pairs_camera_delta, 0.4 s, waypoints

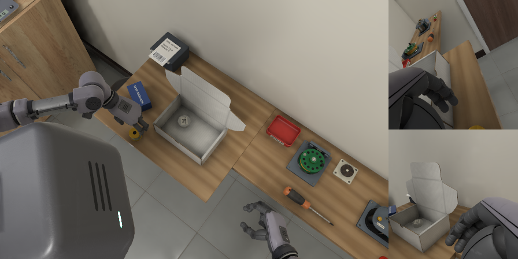R 151 253 890, -61 -3 79, 31 -92 21, 30, tips 15 24 124, 22 69 125, 5 69 125, -11 40 66, -27 38 60. L -224 -11 1108, -1 37 93, -92 -36 13, 68, tips 15 -6 125, 24 -88 126, 5 -88 126, -11 -40 66, -27 -38 59. Base. Camera 1132, 1 -36 -93

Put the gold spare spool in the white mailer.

R: position x=+0 y=+0 z=+0 grip=-1 thumb thumb_x=+0 thumb_y=+0 thumb_z=+0 index index_x=+0 index_y=+0 index_z=+0 middle middle_x=+0 middle_y=+0 middle_z=+0 ring ring_x=+0 ring_y=+0 ring_z=-1 little little_x=+0 little_y=+0 little_z=-1 | L: position x=-1 y=+12 z=+31 rotation rx=+0.1 ry=+0.0 rz=+0.1 grip=-2 thumb thumb_x=+0 thumb_y=-1 thumb_z=+0 index index_x=+0 index_y=+3 index_z=+0 middle middle_x=+0 middle_y=+4 middle_z=+0 ring ring_x=+0 ring_y=+0 ring_z=-1 little little_x=+0 little_y=+0 little_z=+0 | base forward=+0 left=+0 turn_left=+0.0
